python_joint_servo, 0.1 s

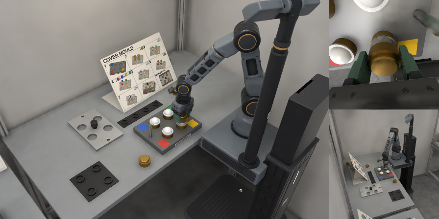R joints -37 9 135 0 35 38, 309 190 971, 1 0 -100, -2 -100 0, 52. Torso joints 544. Base. Camera -421 1027 1967, 54 -53 -65, -70 -72 1
arm.servo_j([-0.653, 0.161, 2.358, -0.004, 0.612, 0.672])
arm.gripper.move(0.052)
torso.move(0.544)
base.move(0.000, 0.000, 0.000)

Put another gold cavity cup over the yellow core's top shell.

arm.servo_j([-0.654, 0.198, 2.365, -0.004, 0.567, 0.676])
arm.gripper.move(0.042)
